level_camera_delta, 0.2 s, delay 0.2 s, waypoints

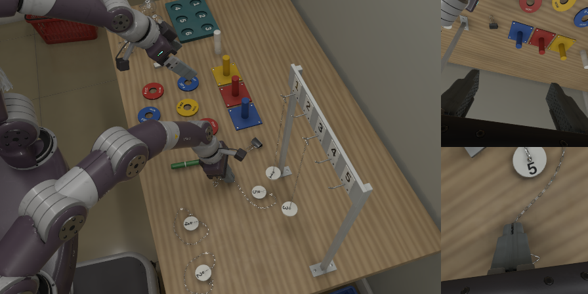R -6 1059 609, 34 94 -4, -13 0 -99, 1. L -115 723 751, 51 83 23, -40 -1 92, 94. Camera 1875, -2 83 56, 100 3 0

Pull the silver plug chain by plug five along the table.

R506498442505563513499 L499500500501502500499
